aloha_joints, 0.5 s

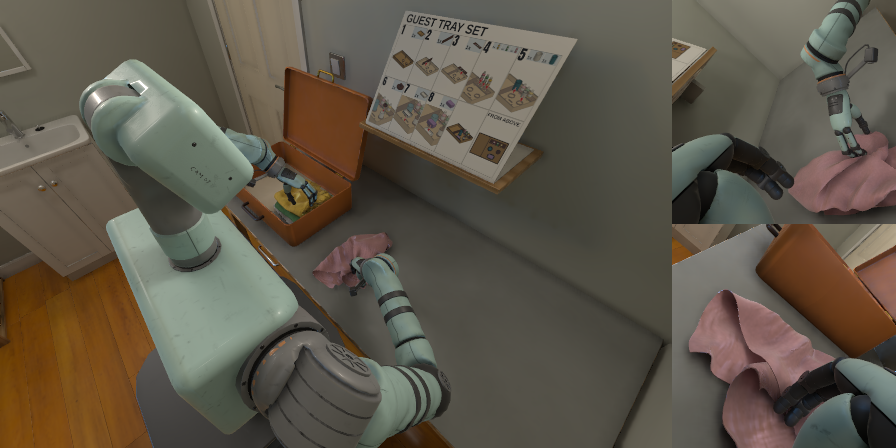R joints 34 17 -58 90 58 -59 5, 370 74 15, 2 7 -100, 31 95 7, 40, tips 12 12 105, 18 66 105, 3 65 106. L joints 14 103 -33 130 120 -27 -29, 341 287 216, 8 -11 -99, -57 81 -14, 45, tips 13 -11 105, 18 -68 106, 4 -68 105. Torso joints 328. Base. Camera 3 -339 836, 41 56 -72, 76 -64 -7
[0.245, 1.792, -0.581, 2.268, 2.088, -0.469, -0.507, 0.55, 0.013, -0.011, 0.105, 0.018, -0.068, 0.106, 0.004, -0.068, 0.105, 0.594, 0.289, -1.004, 1.568, 1.005, -1.035, 0.090, 0.50, 0.012, 0.012, 0.105, 0.018, 0.066, 0.105, 0.003, 0.065, 0.106, 0.328, 0.000, 0.000, 0.000]

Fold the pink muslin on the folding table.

[0.247, 1.787, -0.581, 2.262, 2.091, -0.475, -0.509, 0.56, 0.013, -0.011, 0.105, 0.018, -0.068, 0.106, 0.003, -0.068, 0.105, 0.593, 0.282, -1.007, 1.546, 1.003, -1.017, 0.074, 0.49, 0.013, 0.014, 0.104, 0.018, 0.065, 0.105, 0.003, 0.065, 0.105, 0.328, 0.000, 0.000, 0.000]
